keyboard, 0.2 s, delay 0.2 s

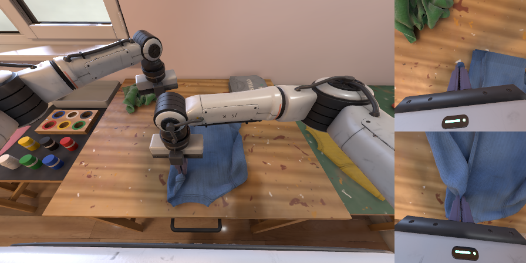R -49 449 204, 1 100 0, 100 -1 -1, 4. L -136 407 452, -1 99 12, 96 -3 29, 3. Base. Camera 1306, 0 77 63, 100 0 0

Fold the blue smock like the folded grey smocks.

R> x3 L> d22 f3 w6 i2 e4 j1 x1
